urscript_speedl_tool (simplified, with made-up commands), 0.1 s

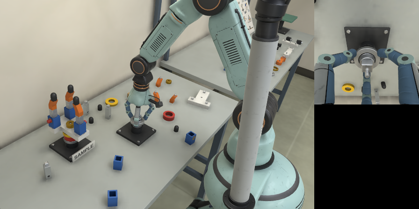R 0 735 948, -1 100 1, -90 -1 -43, 50, tips 0 -32 146, 29 17 146, -29 17 146. Base. Camera 1609, 6 57 82, 99 -11 0

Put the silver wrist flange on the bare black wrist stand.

speedl(in_tool([-0.003, 0.002, 0.016, 0.00, 0.00, 0.00]), a=5)
rq_move(192)
set_thumb([0.000, 0.000, 0.000])
set_index([0.000, 0.000, 0.000])
set_middle([0.000, 0.000, 0.000])
set_base([0.000, 0.000, 0.00])
